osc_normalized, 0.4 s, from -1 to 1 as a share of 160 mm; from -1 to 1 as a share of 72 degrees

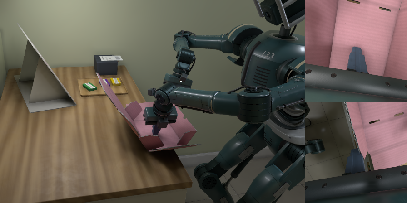R 384 -148 840, 26 18 -95, 97 -1 26, 0. L 501 22 817, 1 -39 -92, -100 0 -1, 0. Base. Camera 838 1043 1464, -27 -86 -44, -96 26 7

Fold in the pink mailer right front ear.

[0.254, 0.077, 0.023, 0.000, -0.058, -0.009, 1.00, 0.000, 0.000, 0.000, 0.000, 0.000, 0.000, 1.00, 0.000, 0.000, 0.000]
